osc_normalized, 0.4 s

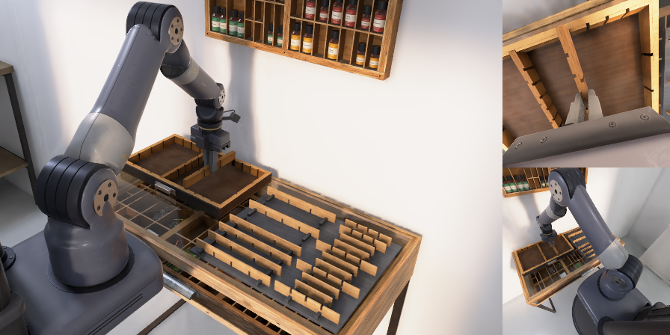R 576 140 56, -1 0 -100, -1 -100 0, 11. Base. Camera -343 -670 780, 70 50 -51, 60 -80 3

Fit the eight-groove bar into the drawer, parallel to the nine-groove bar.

[0.005, -0.003, -0.056, 0.000, 0.000, 0.000, 1.00, 0.000, 0.000, 0.000]
